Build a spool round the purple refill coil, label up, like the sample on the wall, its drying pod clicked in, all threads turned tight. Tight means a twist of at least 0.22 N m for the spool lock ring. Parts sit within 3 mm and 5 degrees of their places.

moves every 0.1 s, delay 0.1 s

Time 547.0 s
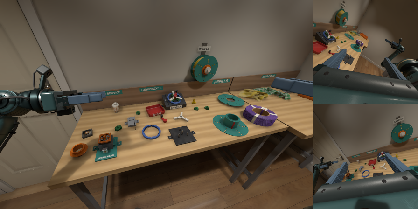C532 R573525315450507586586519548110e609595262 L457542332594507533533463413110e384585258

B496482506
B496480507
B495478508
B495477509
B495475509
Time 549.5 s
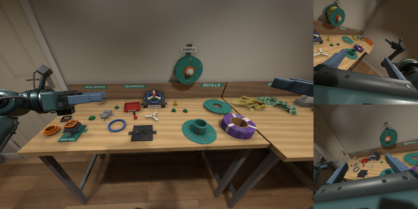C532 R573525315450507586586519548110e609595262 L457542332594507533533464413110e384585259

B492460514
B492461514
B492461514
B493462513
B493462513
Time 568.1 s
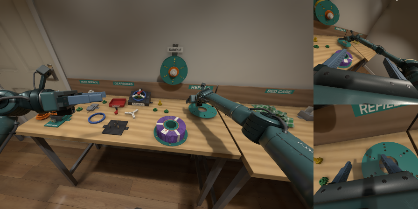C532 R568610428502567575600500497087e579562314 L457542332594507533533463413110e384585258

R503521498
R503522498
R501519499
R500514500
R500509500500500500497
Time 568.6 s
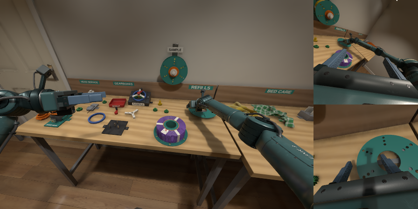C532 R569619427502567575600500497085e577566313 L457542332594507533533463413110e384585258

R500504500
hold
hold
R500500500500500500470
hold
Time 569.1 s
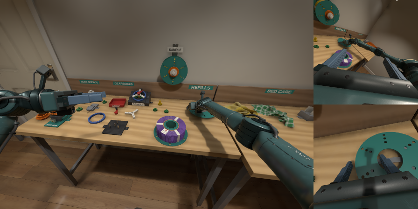C532 R569621427502567575600500497077e575567314 L457542332594507533533463413110e384585258

hold
hold
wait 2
R500499500
R500498500
R499493499500499500500
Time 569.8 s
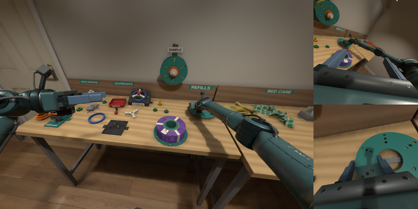C532 R569621427502567575600500497065e575567313 L457542332594507533533463413110e384585258

R498488497501497500500
R494481491500492500500
R488476482500486500500
R478473471500480500500
R470475461500477499500
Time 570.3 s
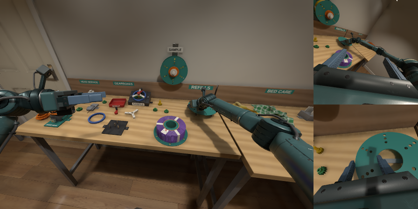C532 R564611420488566574599500516065e591564308 L457542332594507533533463413110e384585258

R462479455500477499500
R457483451500478500500
R455488450499480500500
R454491451499481500500
R453493450500482500500
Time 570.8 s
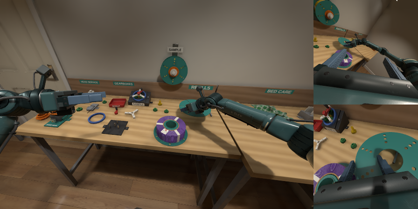C532 R545603399465567566588499548065e604562300 L457542332594507533533463413110e384585258

R453495450500483500500
R454497450500483500500
R455500451499483500500
R458504452499482500500e501501499
R463508455500481501500e500501500
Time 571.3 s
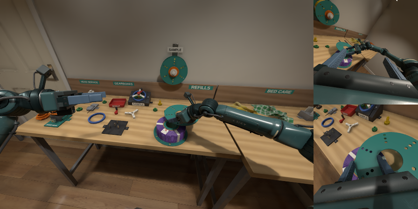C532 R519602370445567550567500575065e607562296 L457542332594507533533463413110e384585258

R474510465500483501500
R482511475500486500500
R490507487500491500500
R496504494500496500500
hold
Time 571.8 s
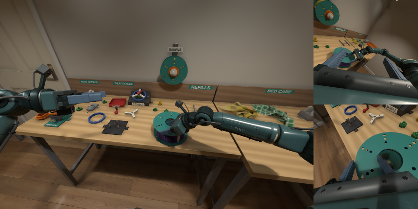C532 R510606359435567537550500587065e607563296 L457541332594507533533463413110e384585259

hold
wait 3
R500500501
R501501502
R501503502
R502504502
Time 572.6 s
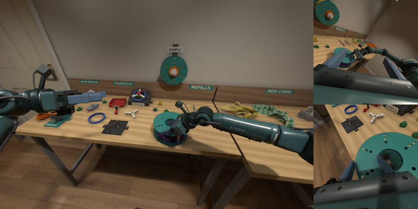C532 R510606360435567537550500587065e607563296 L457541332594507533533463413110e384585259

R502504502
R501505501
R500506500
R500506500
R500505500
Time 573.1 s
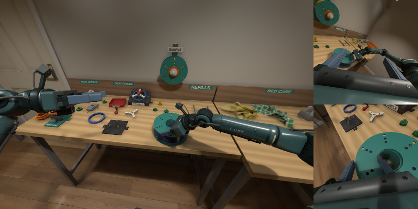C532 R511608360435566538550499587065e607564296 L457541332594507533533464413110e384585259

R500500500500500500500
hold
hold
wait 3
R501500499
R501500499499499500510
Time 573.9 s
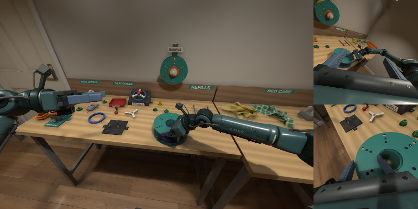C532 R511608360435566538550499587065e607564296 L457541332594507533533463413110e384585259

R500500499499500500503
R500500500500500500500
R499500498
R499500498
R499500498
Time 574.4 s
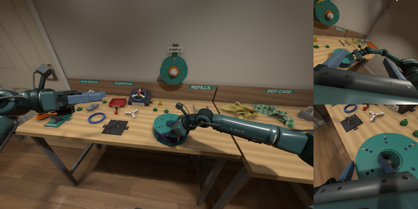C532 R511608359435566537549500587068e607564296 L457541332594507533533463413110e384585259

R499500498
hold
R499498499
R500493501
R501486503500501499500
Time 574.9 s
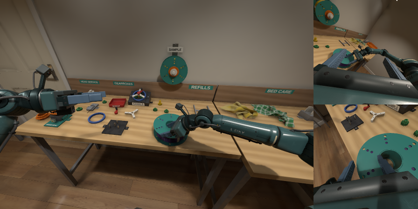C532 R510608359435566537549500587068e607564296 L457541332594507533533463413110e384585259

R501479506499503498500
R499473508498505498500
R497474509498507497500
R497478509498508497500
R498487506498506497500
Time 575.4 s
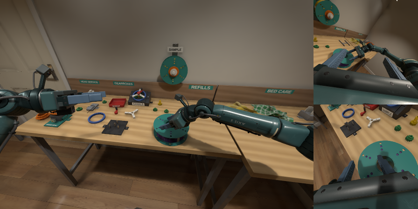C532 R510596362441570540556500583068e605559300 L457541332594507533533463413110e384585259

R500494504
R500498502
hold
hold
hold
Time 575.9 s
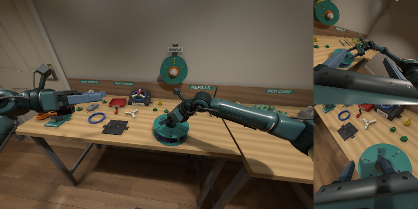C532 R510593364444571541559500581068e604558301 L457541332594507533533463413110e384585259

hold
B501502500
R500501500500501500500 B503505500
B505508501
B506510501
B507512501
B508514500
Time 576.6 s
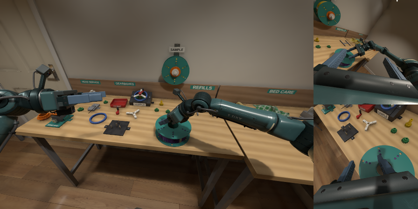C532 R510594364444571542560500580068e603558301 L457541332594507533533463413110e383585259

B510517501
B512519501
B513522502
B514524501
B515526502
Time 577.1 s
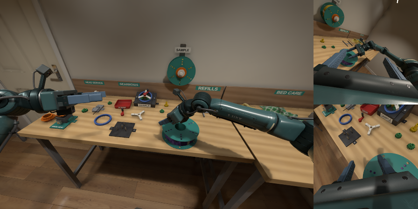C532 R509594364444571542560500580068e602558301 L457541332594507533533463413110e382585259

B516527502
B517530502
B518531501
B520533502
B521534502
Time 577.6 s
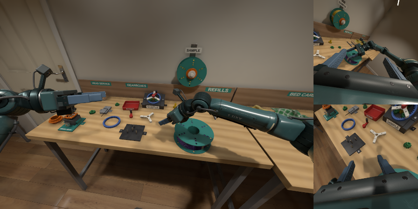C532 R509594364444571542560500580068e604558301 L457541332594507533533464413110e384585259

R500500500 B521536502
B521537502
B522538503
B523539503
B524540503
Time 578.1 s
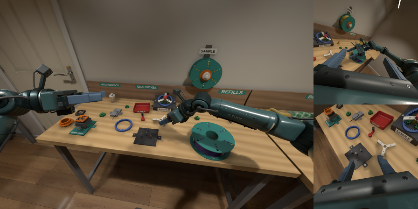C532 R510594364444571542560500580068e601558302 L457541332594507533533464413110e382585259

B524541502
B524541502
B524542502
B525541503
B525541503
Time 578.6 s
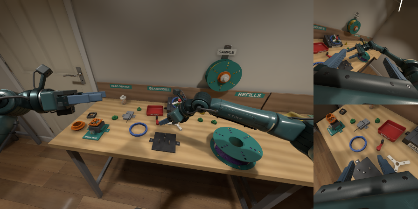C532 R510594364444571542560500580068e601558302 L457541332594507533533463413110e381585260

B524541503
B524541502
B524541502
B524540503
B523540503
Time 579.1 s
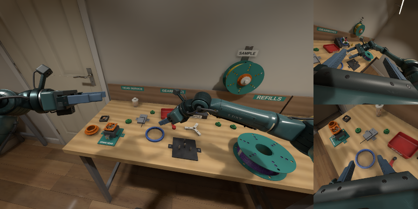C532 R510594364444571542560500580068e601558302 L457542332594507533533463413110e382585259

B523539502
B522537502
B522537502
B521535502
B520534502
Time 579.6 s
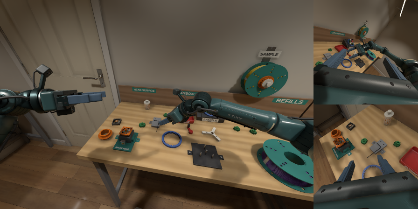C532 R509594364444571542560500580068e602558302 L457541332594507533533463413110e382585259

B519532502
B517531502
B517530502
B516527502
B515525502
